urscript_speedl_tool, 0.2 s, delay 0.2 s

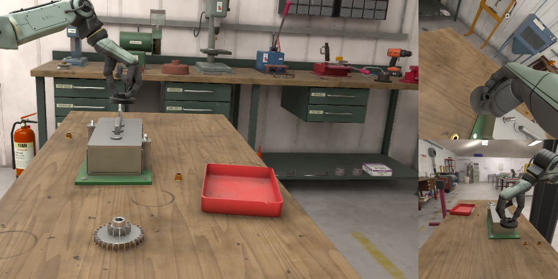R -255 217 1292, 0 100 -1, 99 0 14, 19, tips 20 37 148, 31 74 150, 7 75 149, -14 52 67. Base. Camera 364, 1 26 96, 100 -6 0

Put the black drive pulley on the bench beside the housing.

speedl(in_tool([0.020, 0.000, 0.167, 0.00, 0.00, 0.00]), a=5)
rq_move(246)
set_thumb([0.000, 0.000, 0.000])
set_index([0.000, 0.000, 0.000])
set_middle([0.000, 0.000, 0.000])
set_ring([0.000, 0.000, 0.000])
set_base([0.000, 0.000, 0.00])
